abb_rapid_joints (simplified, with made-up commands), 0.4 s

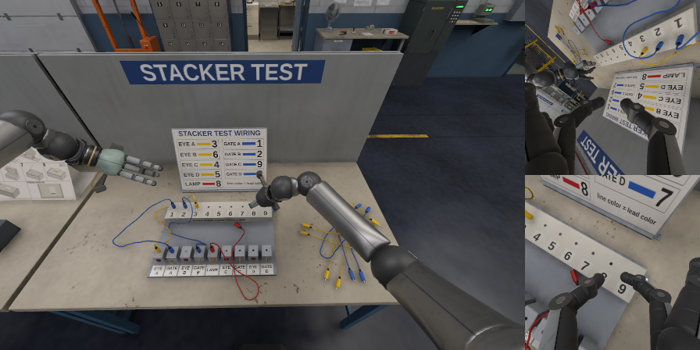R joints 39 14 -43 79 -54 -51 154, 647 13 124, 43 32 -84, 58 -82 -1, 23, tips 0 -21 145, 23 103 129, 0 19 146, -23 103 129. L joints 78 64 -78 69 -69 40 -22, 615 364 313, 22 -72 -66, 61 62 -49, 23, tips 0 21 145, 23 -102 129, 0 -19 147, -23 -99 133. Torso joints 921. Base. Head 0 45. Camera 138 1 789, 70 0 -71, 0 -100 0
T_ROB_R: MoveAbsJ [38.8,13.5,-43.3,79.4,-53.8,-50.5,154.0], v10, fine, tool0;
T_ROB_R: g_MoveTo 22.8;
T_ROB_R: Set_thumb [0.0,-21.1,144.8];
T_ROB_R: Set_index [23.0,102.7,128.9];
T_ROB_R: Set_middle [0.0,19.3,146.4];
T_ROB_R: Set_ring [-23.0,102.7,128.9];
T_ROB_L: MoveAbsJ [78.3,63.5,-77.7,68.8,-68.6,39.6,-21.8], v10, fine, tool0;
T_ROB_L: g_MoveTo 22.8;
T_ROB_L: Set_thumb [0.0,21.1,144.8];
T_ROB_L: Set_index [23.0,-102.4,129.1];
T_ROB_L: Set_middle [0.0,-19.4,146.6];
T_ROB_L: Set_ring [-23.0,-98.6,132.7];
Set_torso [920.5];
Set_base [0.0,0.0,0.0];
Set_head [0.0,45.0];

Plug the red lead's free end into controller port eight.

T_ROB_R: MoveAbsJ [34.8,-3.2,-40.5,75.7,-50.2,-79.6,155.5], v200, fine, tool0;
T_ROB_R: g_MoveTo 22.9;
T_ROB_R: Set_thumb [0.0,-20.9,144.2];
T_ROB_R: Set_index [23.0,102.9,128.7];
T_ROB_R: Set_middle [0.0,19.6,146.3];
T_ROB_R: Set_ring [-23.0,102.9,128.7];
T_ROB_L: MoveAbsJ [78.3,63.7,-77.5,69.2,-68.6,39.4,-21.4], v10, fine, tool0;
T_ROB_L: g_MoveTo 22.9;
T_ROB_L: Set_thumb [0.0,21.0,144.7];
T_ROB_L: Set_index [23.0,-102.2,129.4];
T_ROB_L: Set_middle [0.0,-19.5,146.6];
T_ROB_L: Set_ring [-23.0,-102.0,129.3];
Set_base [0.1,-0.1,0.0];
